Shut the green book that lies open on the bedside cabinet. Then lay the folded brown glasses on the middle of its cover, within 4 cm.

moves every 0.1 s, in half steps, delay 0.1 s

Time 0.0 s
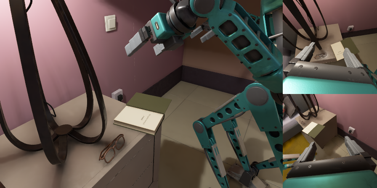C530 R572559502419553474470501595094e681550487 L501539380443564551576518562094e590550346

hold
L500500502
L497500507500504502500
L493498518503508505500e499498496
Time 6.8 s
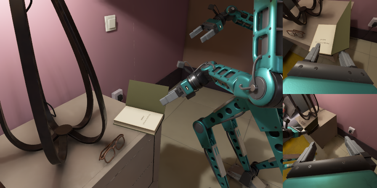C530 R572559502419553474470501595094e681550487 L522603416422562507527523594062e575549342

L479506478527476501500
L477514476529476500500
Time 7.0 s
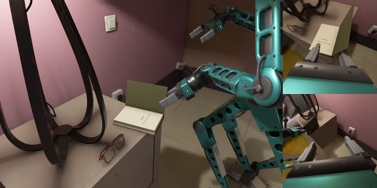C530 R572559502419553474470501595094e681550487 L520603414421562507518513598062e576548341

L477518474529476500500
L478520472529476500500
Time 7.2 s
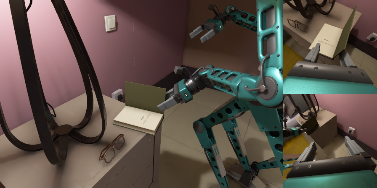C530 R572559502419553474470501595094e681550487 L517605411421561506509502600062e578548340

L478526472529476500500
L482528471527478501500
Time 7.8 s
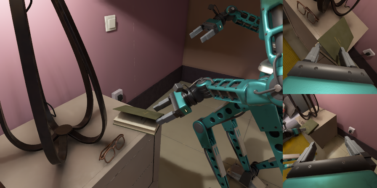C530 R572559502419553474470501595094e681550487 L516611400420560502487480597062e583546337

L511478471493478493500
L504476477491476494500
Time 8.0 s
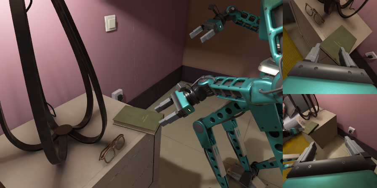C530 R572559502419553474470501595094e681550487 L517609397422562494479482596062e585545337

L501480485491480494500
L502488491495486495500
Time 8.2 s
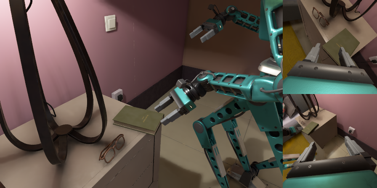C530 R572559502419553474470501595094e681550487 L517606395424564486471486595062e586547339

L501494496
hold
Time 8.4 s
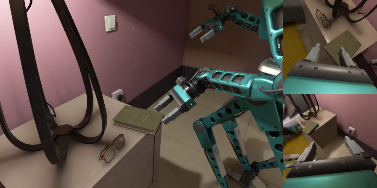C530 R572559502419553474470501595094e681550487 L517606395425564483468487594062e587547340

hold
hold
L492500500498496498493
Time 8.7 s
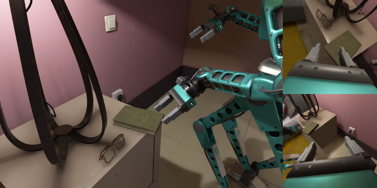C530 R572559502419553474470501595094e681550487 L517606394425564483468487594062e587547340

L483502497495492497500
L470504494493484495500
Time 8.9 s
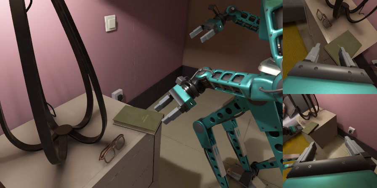C530 R572559502419553474470501595094e681550487 L516606394426565481466488593062e586548342

L457504490493476493500
L449504488490470492500
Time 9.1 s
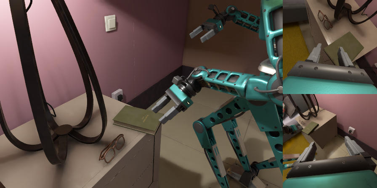C530 R572559502419553474470501595094e681550487 L512606393429565474459492591055e584551346

L447504488488468490500
L445504488488468490500
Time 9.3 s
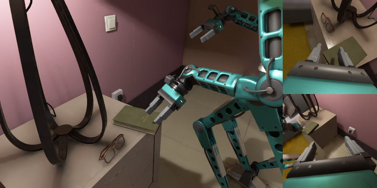C530 R572559502419553474470501595094e681550487 L506607392435566463448497586055e580555353

L444504487488468490500
L444502487488466490500
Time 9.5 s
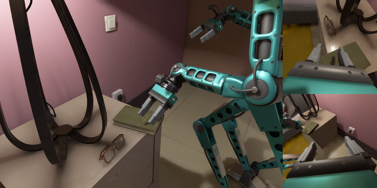C530 R572559502419553474470501595094e681550487 L500607391443567453438503579055e574557361

L445502488490466490500
L445504490490468490500
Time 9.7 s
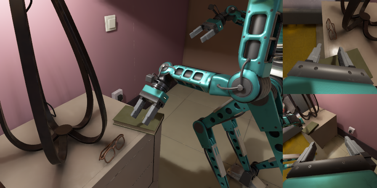C530 R572559502419553474470501595094e681550487 L493608389455567441427510567055e567559368

L447502490488468490500
L449502490488470492500
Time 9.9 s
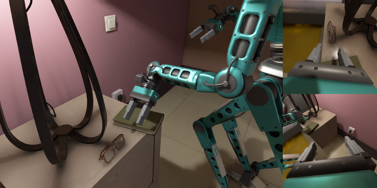C530 R572559502419553474470501595094e681550487 L488608388462566435421515560055e559558376

L456502492491474494500
L470500494495482495500
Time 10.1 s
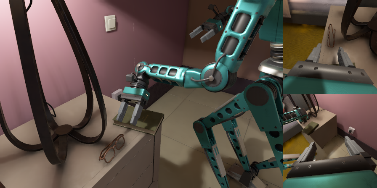C530 R572559502419553474470501595094e681550487 L483609387472564428416519550055e552556382

L483498495497488496500
hold
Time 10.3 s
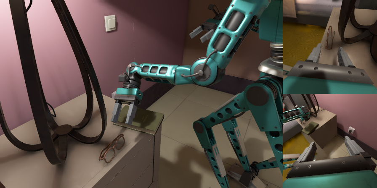C530 R572559502419553474470501595094e681550487 L480608386478563426413522544055e549555385

L498500500
hold
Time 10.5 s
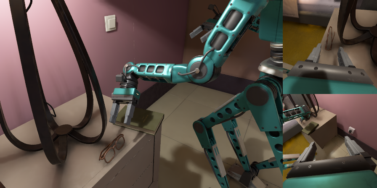C530 R572559502419553474470501595094e681550487 L480608386479563425412522543055e548555385

hold
L497506495500500500497
L496514489500500500496
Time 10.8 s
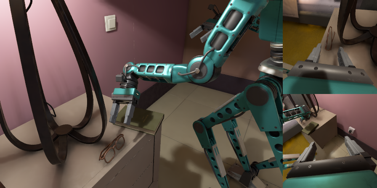C530 R572559502419553474470501595094e681550487 L479608386479563425413522543055e548555385

L491524477500502500500
L488532468
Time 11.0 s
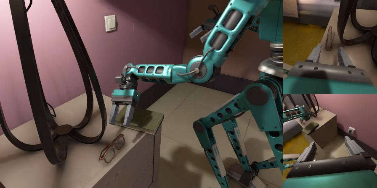C530 R572559502419553474470501595094e681550487 L478611384479563425413522543051e548555384

L487536464
L489532467
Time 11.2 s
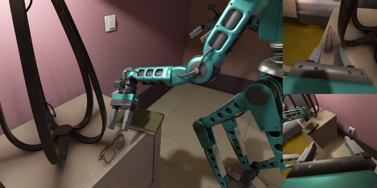C530 R572559502419553474470501595094e681550487 L477614380479563425413523544051e546554384

L495524474
L497516484
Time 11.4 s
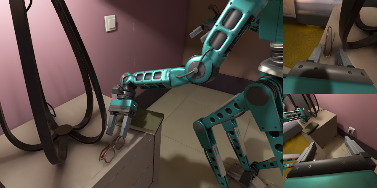C530 R572559502419553474470501595094e681550487 L476618377479563425413523544051e546554383

L498508492500500500497
L500502498500500500497
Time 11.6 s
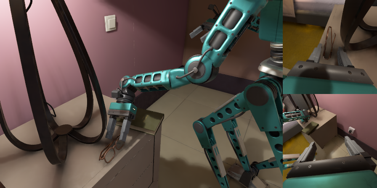C530 R572559502419553474470501595094e681550487 L476619376479563425413522544051e545554383

L500500502500502500497
hold
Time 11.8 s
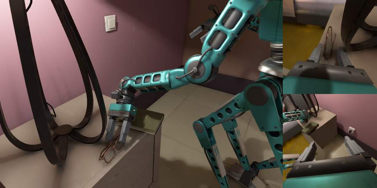C530 R572559502419553474470501595094e681550487 L476619376479563425413522544048e546554383

L500500500500500500497
hold
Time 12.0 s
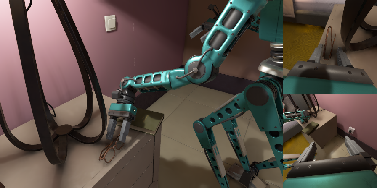C530 R572559502419553474470501595094e681550487 L476619376478563425413522544045e546554383

L498500500500500500497
hold
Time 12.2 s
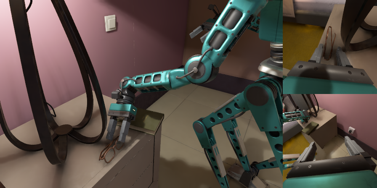C530 R572559502419553474470501595094e681550487 L476619376478563425413522544042e545554383

L500500500500500500497
hold
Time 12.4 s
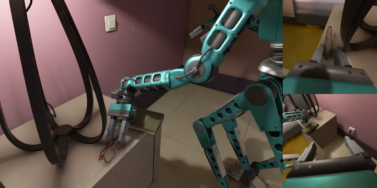C530 R572559502419553474470501595094e681550487 L476619376478563425413523544040e545554383

L500500500500500500497
hold
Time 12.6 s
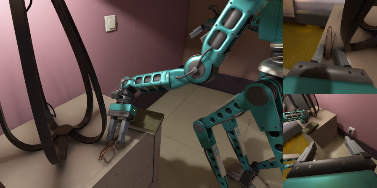C530 R572559502419553474470501595094e681550487 L476619376478563425413523544039e545554383

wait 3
L502490502
L505478507
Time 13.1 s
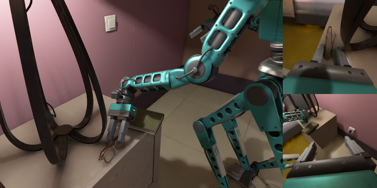C530 R572559502419553474470501595094e681550487 L476619376478563425413523544039e546554382

L514466520
L523458532
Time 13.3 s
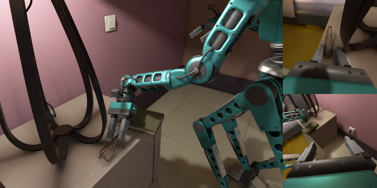C530 R572559502419553474470501595094e681550487 L477615378478563425413522544039e547555381

L531460545
L534472548
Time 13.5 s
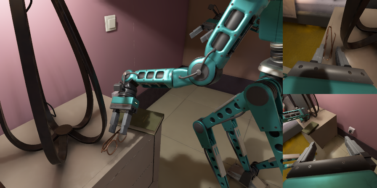C530 R572559502419553474470501595094e681550487 L480611381478563425413522544039e550556382

L526484538
L517490525
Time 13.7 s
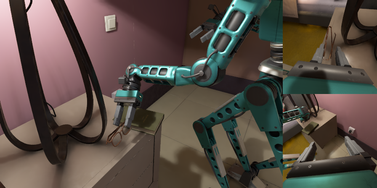C530 R572559502419553474470501595094e681550487 L483608386478563425413522544039e552556383

hold
hold
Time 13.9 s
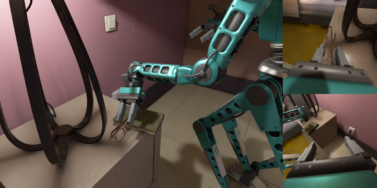C530 R572559502419553474470501595094e681550487 L485608389478563425413522544039e552556384

hold
L500500500
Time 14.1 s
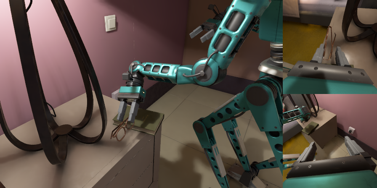C530 R572559502419553474470501595094e681550487 L485608388478563425413522544039e552556384

L501500504
L505500513500502500500
L511500524500506500500
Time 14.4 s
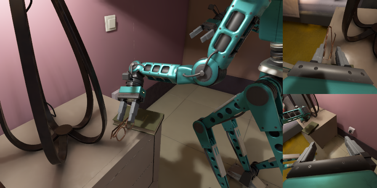C530 R572559502419553474470501595094e681550487 L485608389478563425413522544039e552556385

L523498544500514500500e525506513
L532498559500524500500
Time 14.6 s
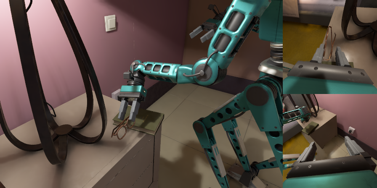C530 R572559502419553474470501595094e681550487 L486607393476563426415522547039e555557386

L534498559500532500500
L532500547500534500500
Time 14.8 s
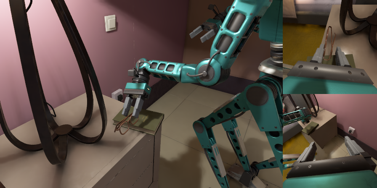C530 R572559502419553474470501595094e681550487 L491607401466563430422522559039e559558386

L529500535500536500500
L526500528500538500500
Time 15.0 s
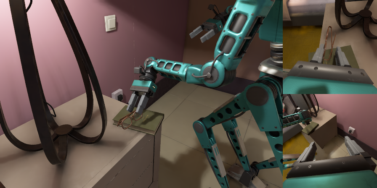C530 R572559502419553474470501595094e681550487 L494607404459563434428522566039e562559383

L523502524500538500500
L523502524500536500500
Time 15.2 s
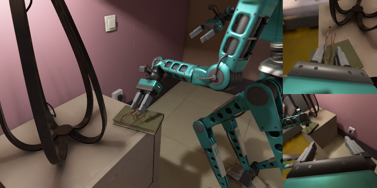C530 R572559502419553474470501595094e681550487 L497607407450563441439522576039e565559378

L525502524500536500500
L525504524500536500500
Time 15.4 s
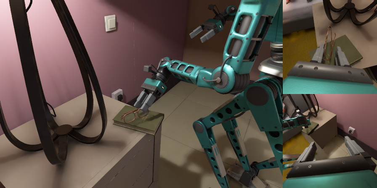C530 R572559502419553474470501595094e681550487 L499607410442563448450522584039e568559374

L520512520500532500500
L516522517500524500500
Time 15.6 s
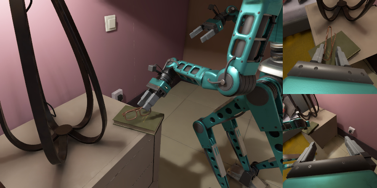C530 R572559502419553474470501595094e681550487 L502608412435563457462522590039e569559370

L510526510500514500500
L505524503
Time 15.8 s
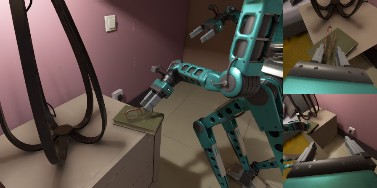C530 R572559502419553474470501595094e681550487 L504611414432563462469522592039e569559369

hold
L500504500500500500500
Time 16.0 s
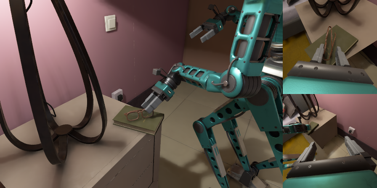C530 R572559502419553474470501595094e681550487 L504613414432563463470523593039e569559369

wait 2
L500502500500500500518
hold
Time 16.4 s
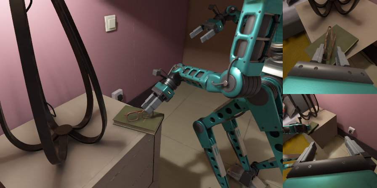C530 R572559502419553474470501595094e681550487 L504613414431563463470523593039e569559369

hold
L500502500
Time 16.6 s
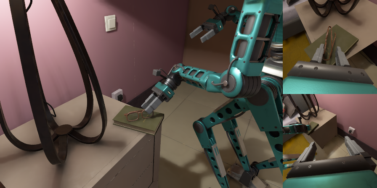C530 R572559502419553474470501595094e681550487 L504613414431563463470523593046e569559369

hold
hold
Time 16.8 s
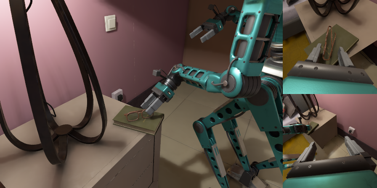C530 R572559502419553474470501595094e681550487 L504613414431563463470523593057e569559369

L502496502
L507488505
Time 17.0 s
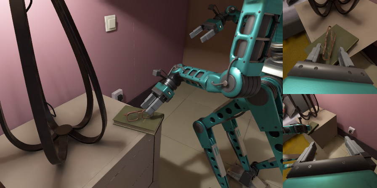C530 R572559502419553474470501595094e681550487 L504613414431563463470523593057e569559370

L519472513
L531456520
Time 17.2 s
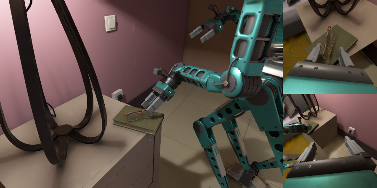C530 R572559502419553474470501595094e681550487 L506610416431563463470522593057e570559370

L543444522500500500537
L556436524
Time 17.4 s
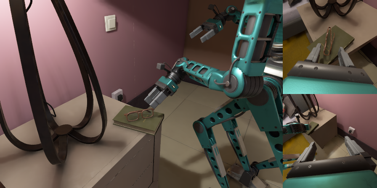C530 R572559502419553474470501595094e681550487 L510604418431563463470522593058e572559370

L562438523e534502510
L557444519e544502516
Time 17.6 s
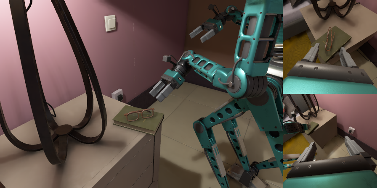C530 R572559502419553474470501595094e681550487 L517597421431563463470522593076e576559371

L546458515e533502514
L531474510e509502506
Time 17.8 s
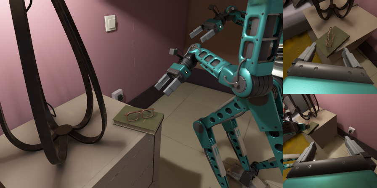C530 R572559502419553474470501595094e681550487 L522592422431563463470522593094e580560372

L515486505e496500501
hold
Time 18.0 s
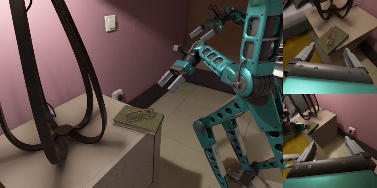C530 R572559502419553474470501595094e681550487 L524590423431563463470522593094e580560372

hold
hold
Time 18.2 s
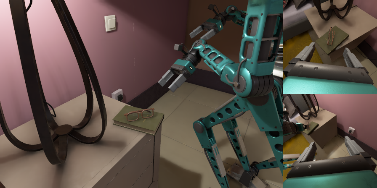C530 R572559502419553474470501595094e681550487 L525590423431563463470522593094e580560372

L500500500
hold
